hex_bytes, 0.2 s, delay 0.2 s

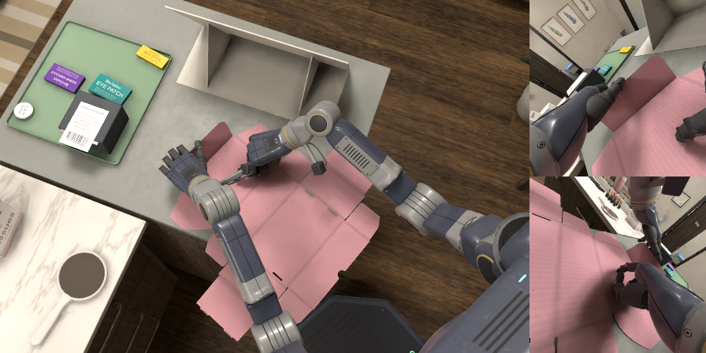R -12 1214 455, -19 98 -6, -95 -20 -23, 0, tips 33 78 94, 29 109 122, 6 40 64, -10 37 58, -22 37 54. L -170 1182 427, -12 98 16, 61 20 -77, 0, tips 65 -95 80, 23 -84 106, 5 -84 111, -13 -78 106, -32 -69 92. Base. Camera 2096, 0 94 34, 100 0 0

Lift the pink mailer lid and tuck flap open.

8058027FF800800800FFF80080080080080080080080080080080080080080080083695080C76C816807FFF80D8048098018177FD80080080080380C802800800800800800800
